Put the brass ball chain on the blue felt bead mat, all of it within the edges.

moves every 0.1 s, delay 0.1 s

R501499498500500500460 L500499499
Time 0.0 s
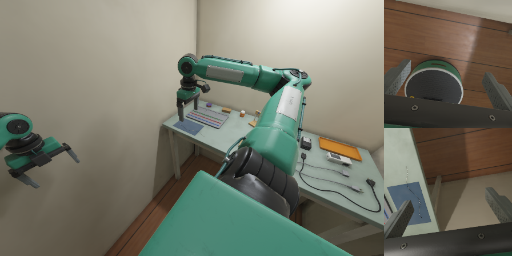C539 R498585383500600499445500416110e589542367 L379607319501600499555500584110e375562227

R504501506500497500460
R509504519499493499460
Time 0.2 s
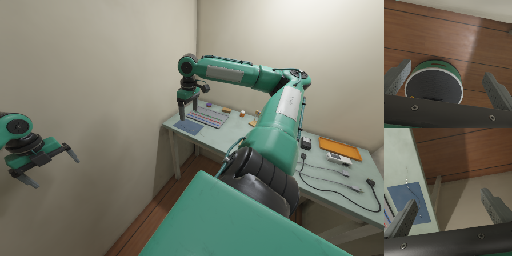C539 R498585383500600499446499416085e589542367 L379607319501600499555500584110e375562227

R514508532499488497472 L501499498
R518511541499485496500e496506504
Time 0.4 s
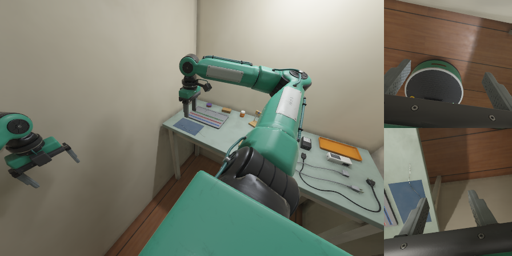C539 R500586389501600498451499413049e589543367 L379607319501600499555500584110e375562227

R519512544499483496500e494496503
R519512544499482495500e492498505
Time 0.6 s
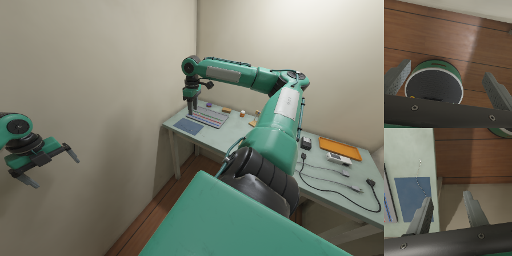C539 R503589399504600497462499407046e588544367 L379607319501600499555500584110e375562227

R518512543499482495500e489503508
R518513543499482495500
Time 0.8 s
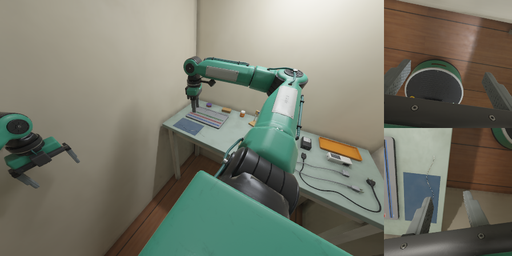C539 R507591408508600497475499403046e587543368 L379607319501600499555500584110e374562227

R518512542500482494500
R517512539501482494500
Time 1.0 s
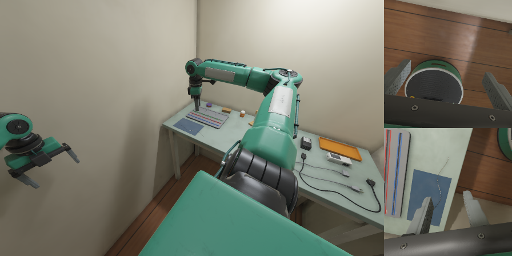C539 R511595418512599497488498401046e584544370 L379607319501600499555500584110e374562226

R515511538502482493500
R514511537502482493500
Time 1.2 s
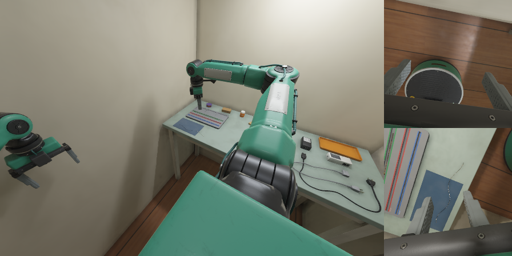C539 R514598426516599499501499400046e581541371 L379607319501600499555500584110e374563226

R513512536502482493500
R513512535502483493500
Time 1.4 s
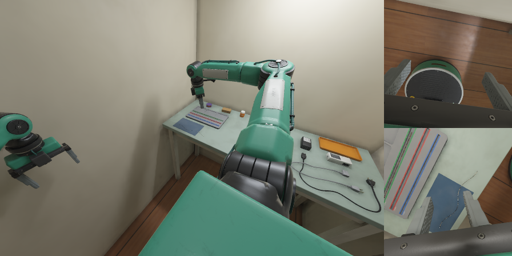C539 R517600435522598502514499401046e577537372 L379607319501600499555500584110e374563226

R512512533503483493500
R511512531503483493500
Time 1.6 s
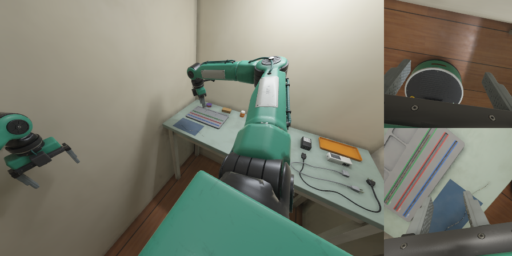C539 R520603442526596506526499403046e572534374 L379607319501600499555500584110e374563226

R511512530504483492500
R510512528505483492500
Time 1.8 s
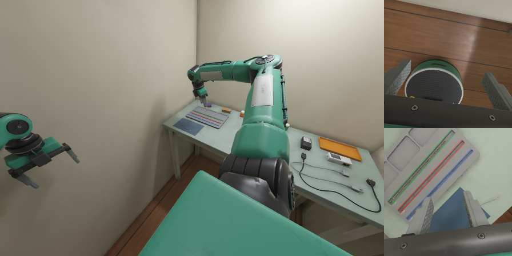C539 R522606449530595511538499407046e568533375 L379607319501600499555500584110e374563226

R509512526505484492500
R509513525506484492500
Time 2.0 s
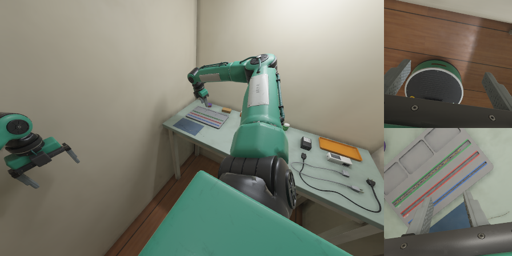C539 R524610455534592518549500413046e565533376 L379607319501600499555500584110e375562226

R508513524507484491500
R508514522507484491500
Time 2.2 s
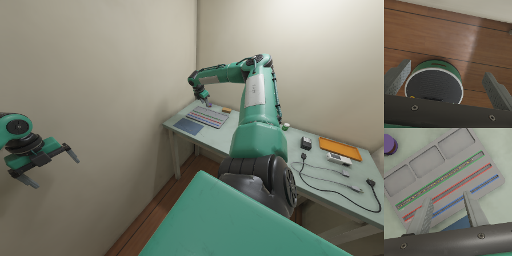C539 R526613461537589526559500419046e563534377 L379607319501600499555500584110e375562226

R506514519508485492500
R506514518509486492500
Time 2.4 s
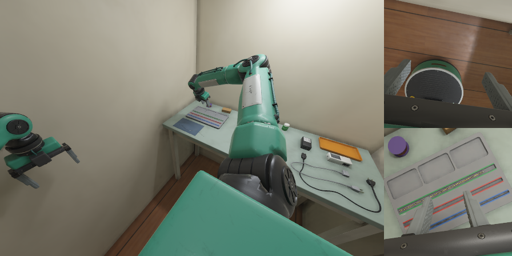C539 R527616466539585535567499426046e560534378 L379607319501600499555500584110e375562226

R505513515509487493500
R504512511509488493500
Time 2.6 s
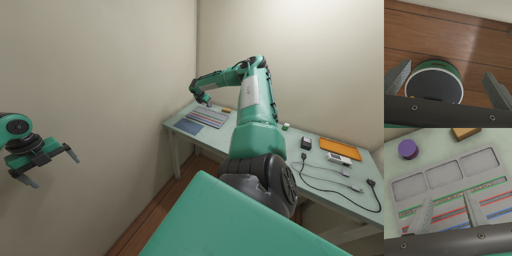C539 R529619470540580544574500433046e559535379 L379607319501600499555500584110e374562226

R503510507508490494500
R502507505506493496500
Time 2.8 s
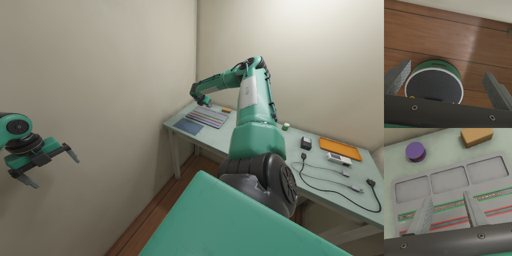C539 R529622472540576552580500440046e559536379 L379607319501600499555500584110e374562226

R501505503505495497500
R500502501
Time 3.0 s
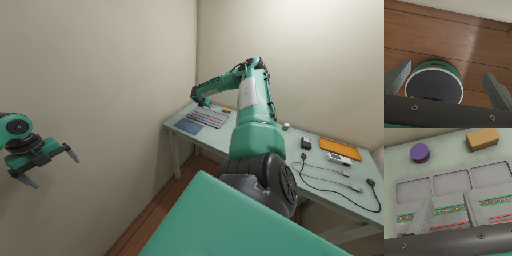C539 R530624474539572557582500443046e559536379 L379607319501600499555500584110e374562226

R500500499502498499500
hold
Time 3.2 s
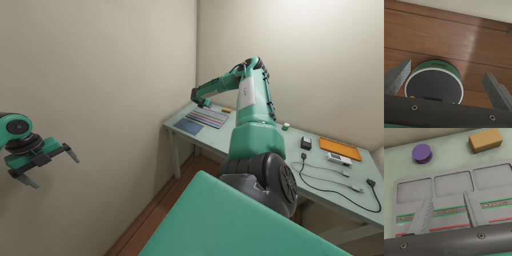C539 R529625474539571559583500445046e558537379 L379607319501600499555500584110e375563226

hold
R501498499
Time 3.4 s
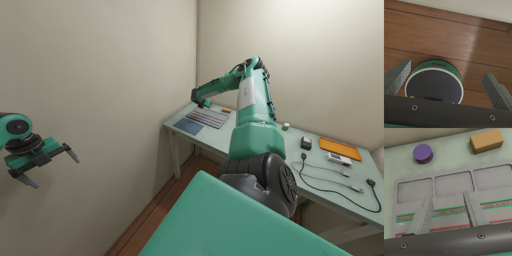C539 R529625474539570560584500445046e559537379 L379607319501600499555500584110e374563226

hold
R501505499
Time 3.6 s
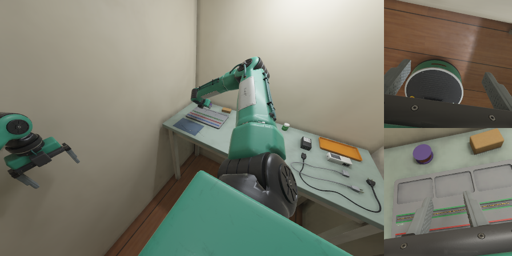C539 R530625474539570560584500445046e558537379 L379607319501600499555500584110e374562226

R500515500
R500524501
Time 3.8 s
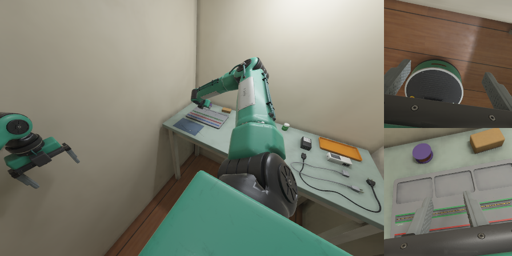C539 R530627475539570560584500445046e558537380 L379607319501600499555500584110e374563226

R499530501
R500529500
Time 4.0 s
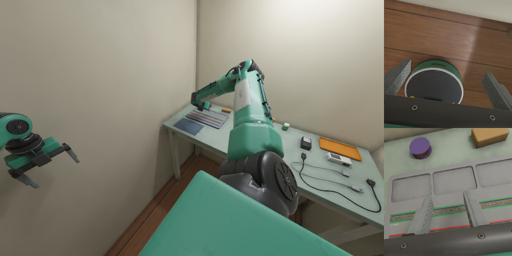C539 R529633475539570559584500445046e555539381 L379607319501600499555500584110e375562226

R500523499
R500515498
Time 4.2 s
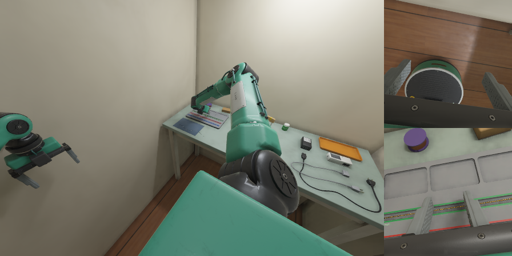C539 R529639475539570559584500445046e551542382 L379607319501600499555500584110e375562226

R500509498
R500505499
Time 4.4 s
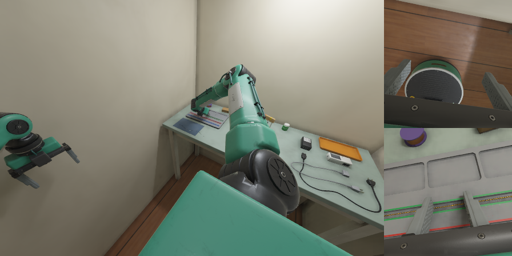C539 R529643475539570559584500445046e549544383 L379607318501600499555500584110e375562226

R501503499
R501503499499500501500
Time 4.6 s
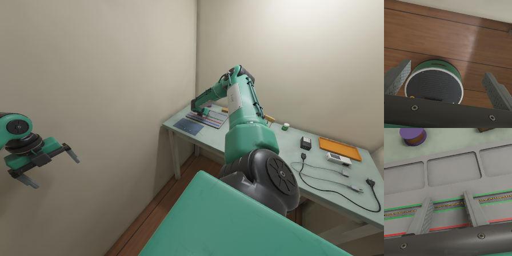C538 R529643476539570560584500445046e548544384 L379607319501600499555500584110e374563227

hold
hold
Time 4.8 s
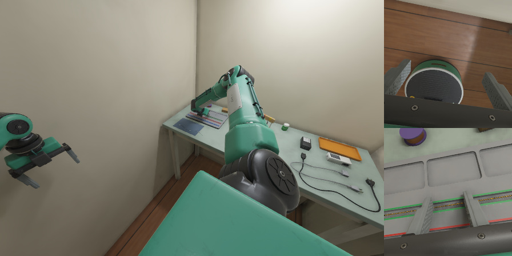C538 R529643476539570559584500445046e548545384 L379607319501600499555500584110e375563227

hold
R501503499499500500490
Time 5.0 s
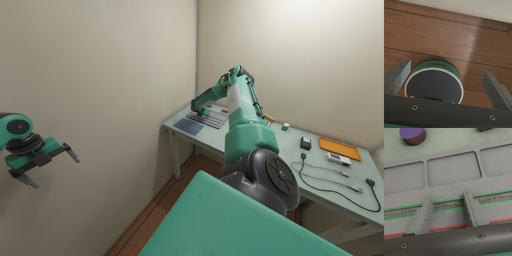C538 R529643476539571559584500445046e548545384 L379607319501600499555500584110e375563227

R501502498499500500490
R501502498500500500490
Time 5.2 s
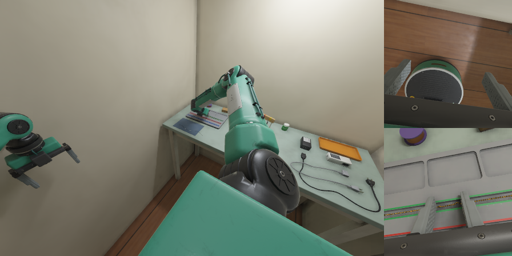C538 R529643476539571559584500445037e548545384 L379607319501600499555500584110e375563227

R501502498500500501490
R501502498499500501490
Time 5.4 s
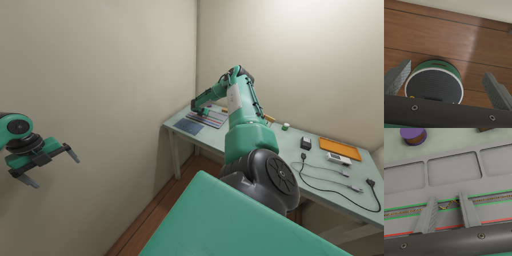C539 R529643476539570560584500445028e548544384 L379607319501600499555500584110e375563227

R502502498499500500490
R502502498499500500490
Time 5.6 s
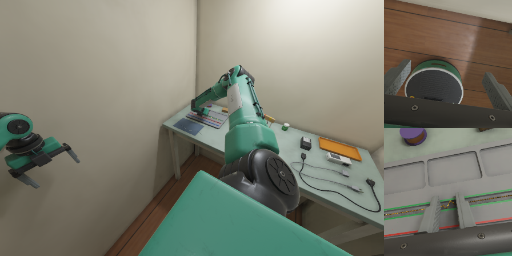C538 R529643476539571559584500445019e548544384 L379607319501600499555500584110e375563227

R501501498499500500490
R501496498499500501493
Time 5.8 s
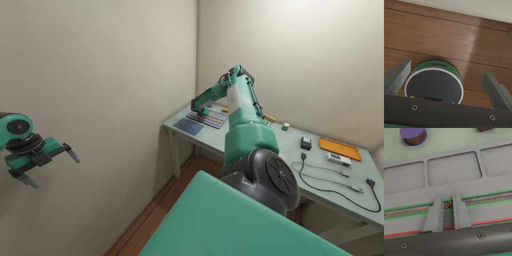C539 R529643476539571559584500445010e548544384 L379607319501600499555500584110e375563227

R501489498499500501495
R501477497
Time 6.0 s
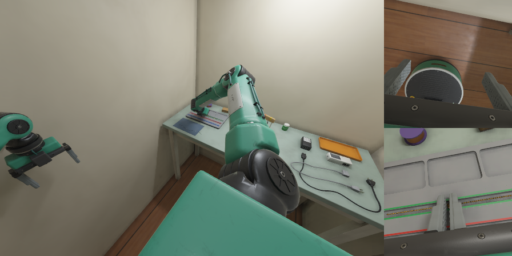C539 R529642475538571559584500445002e549544383 L379608319501600499555500584110e375562226

R499465494
R495456490499500501500
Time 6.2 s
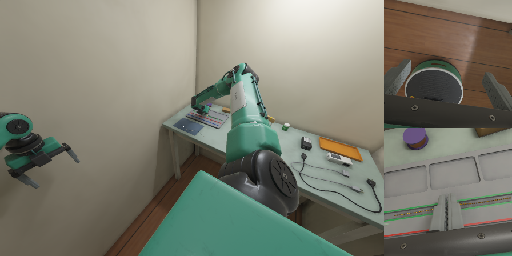C539 R529637475538572558584500445002e551542382 L379607318501600499555500584110e375562226

R492452486
R488454480498500501500
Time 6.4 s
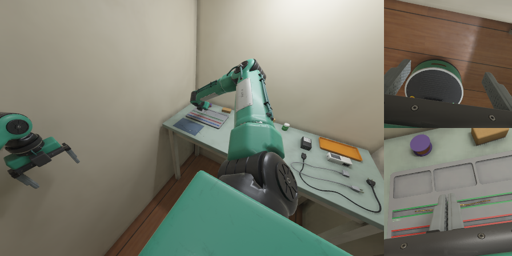C539 R527628473537572558584500445002e556538380 L379607318501600499555500584110e374562226

R484458474
R480466467499501500500
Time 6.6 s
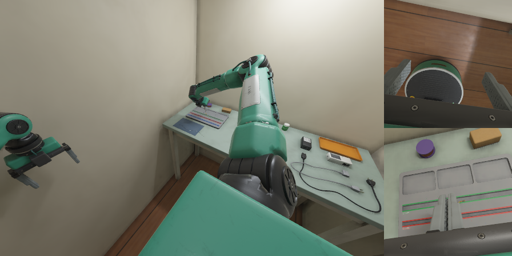C539 R524618469537573557584500446002e561535378 L379607319501600499555500584110e374563226

R477473463499501501500
R476481462
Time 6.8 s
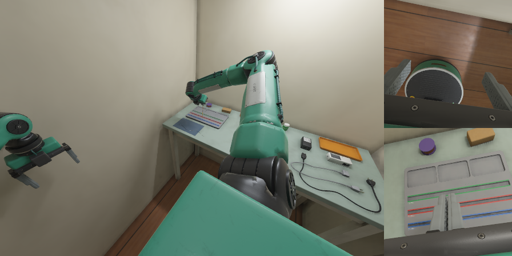C539 R520612461537574557584500445002e564531376 L379607319501600499555500584110e374563226

R479488465498500500500
R482493470498500500500
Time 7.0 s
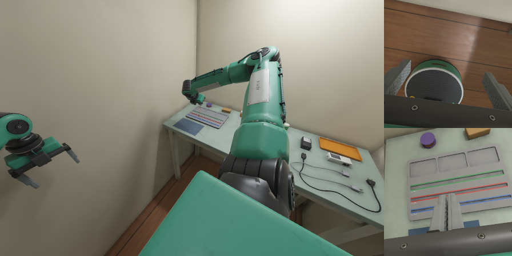C539 R515609454536574556584501445002e565528375 L379607319501600499555500584110e375563226

R485496476
R490498482
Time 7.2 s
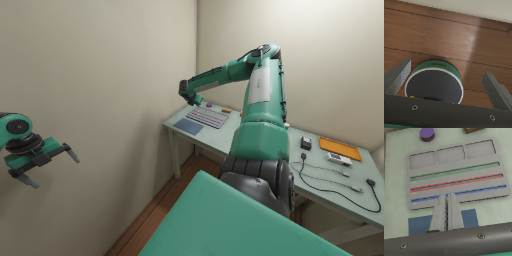C539 R511607448536575555584500446002e564526374 L379607319501600499555500584110e375563226

R494499488
R497499494
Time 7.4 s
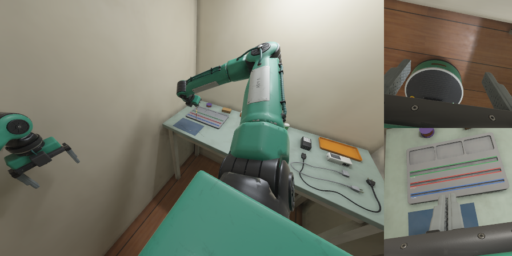C539 R509607445536575555584500445002e563525374 L379607319501600499555500584110e375563226

hold
hold
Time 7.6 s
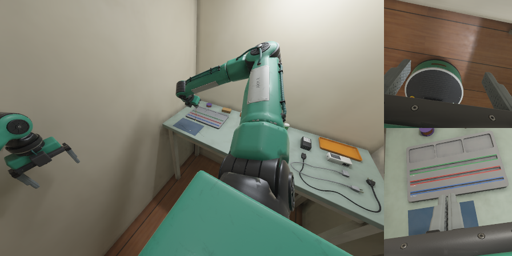C539 R509607444536575555584500445002e563524374 L379607319501600499555500584110e375563226

hold
hold
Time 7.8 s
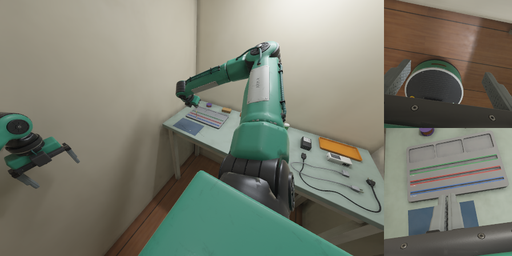C539 R509608444536575555584500445002e563524374 L379607319501600499555500584110e375563226

R501498498
R501497497
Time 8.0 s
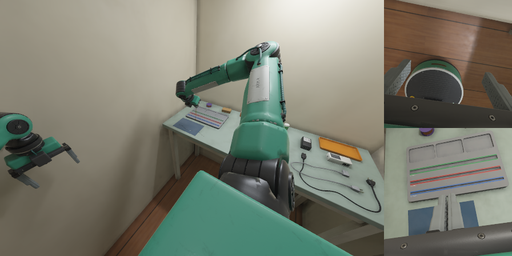C539 R509608444536575555584500445002e563524374 L379607319501600499555500584110e375563226

R501497497
hold
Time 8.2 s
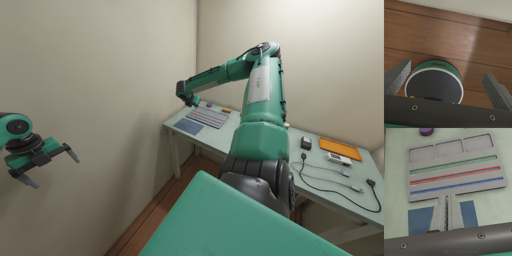C539 R509607444536575555584500445002e563524374 L379607319501600499555500584110e375563226

hold
hold
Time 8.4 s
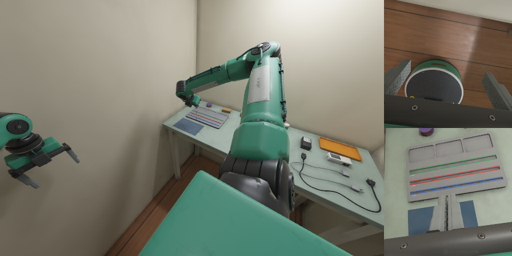C539 R509607444536575555584500445002e563524374 L379607319501600499555500584110e375563226

hold
hold
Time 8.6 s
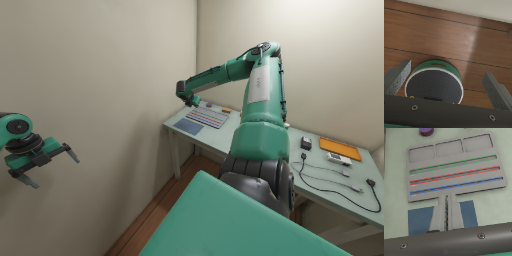C539 R509607444536575555584500445002e563524374 L379607319501600499555500584110e375563226

hold
hold
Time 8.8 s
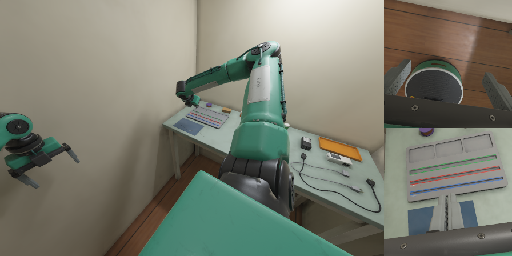C539 R509607444536575555584500445002e563524374 L379607319501600499555500584110e375563226

hold
hold
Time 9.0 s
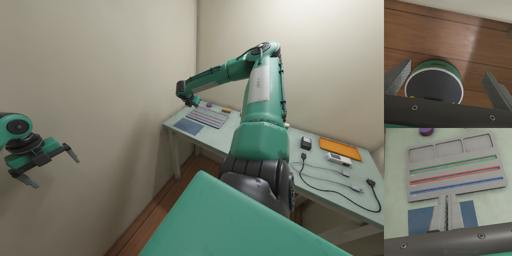C539 R509607444536575555584500445002e563524374 L379607319501600499555500584110e375563226

hold
hold
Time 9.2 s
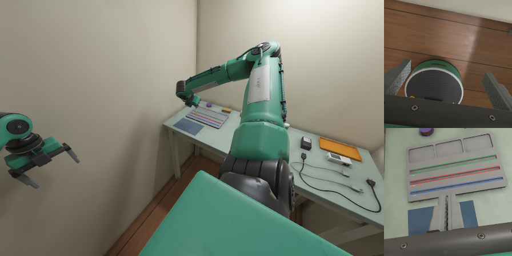C539 R509607444536575555584500445002e563524374 L379607319501600499555500584110e375563226

R498502495499500501500
R496507492
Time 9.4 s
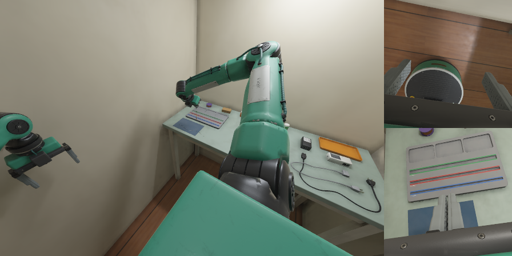C539 R509607444536575555584500445002e563524374 L379607319501600499555500584110e375563226

R494514492498500502500
R491521494497500502500
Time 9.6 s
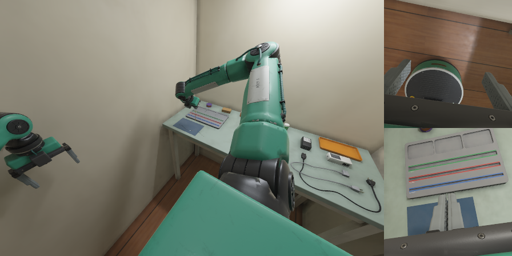C539 R508610442535576554584500445002e563525374 L379607319501600499555500584110e375563226

R489528498497500502500
R486532501497500503500
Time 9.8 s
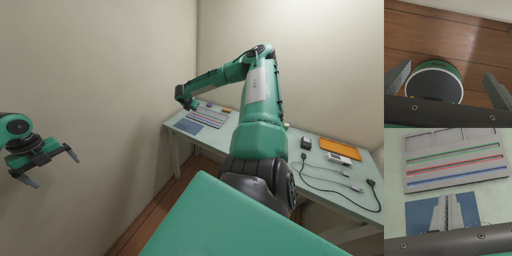C539 R505615442534578552584500445002e561526375 L379607319501600499555500584110e374563226

R484532505496500503500
R483531508496500503500
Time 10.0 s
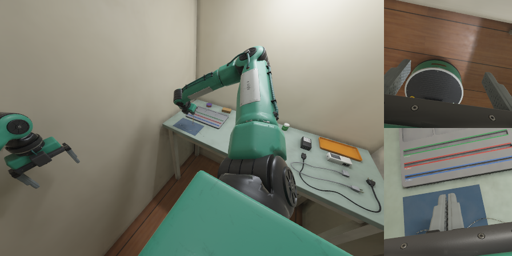C539 R502622442533580550583500445002e556528377 L379607319501600499555500584110e375563226

R482530510496500503500
R482528511496499503500
